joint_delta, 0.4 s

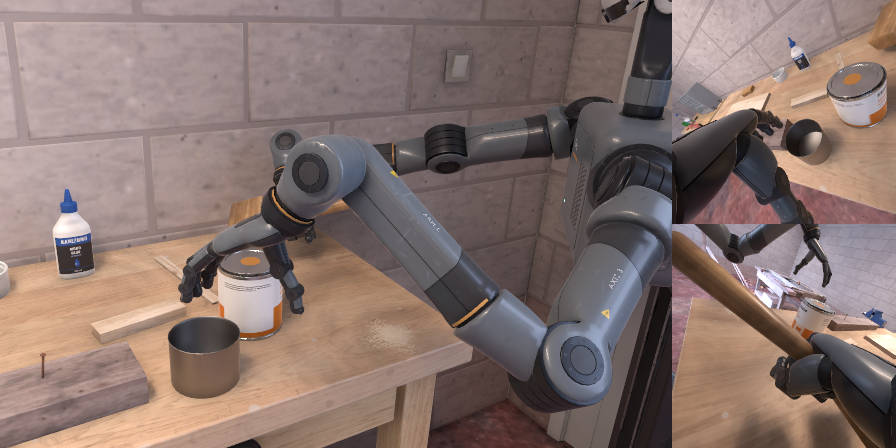R joints 71 15 -30 17 -89 93 101, 628 -14 45, -30 12 -95, -2 99 13, 0, tips 37 64 101, 25 42 64, 6 40 65, -13 37 59. L joints 20 54 11 108 55 -92 9, 573 432 165, 0 1 -100, -100 9 0, 96, tips 17 22 117, 30 -114 118, 6 -116 119, -19 -116 116. Torso joints 630. Camera 309 1091 551, 21 -91 -37, -97 -24 5

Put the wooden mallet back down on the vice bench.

R502486497461501482467500t498507495i500502498m500500499r500502498 L499500500500500500500500t500501500i500500500m500500500r500500500
